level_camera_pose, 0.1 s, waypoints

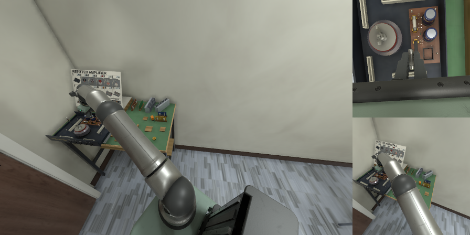R -606 560 594, -40 91 5, 13 0 99, 9. Camera 688, 0 70 71, 100 0 0
R349640399460591505513500599009

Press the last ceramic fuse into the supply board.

R343655402459591505514501599000
